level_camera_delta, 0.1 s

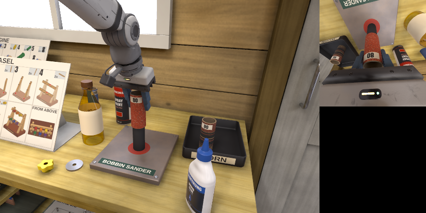R -55 249 566, 14 94 31, -92 1 39, 44. Camera 418, 1 41 91, 100 -2 0

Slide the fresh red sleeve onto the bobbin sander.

R501530501500500500497
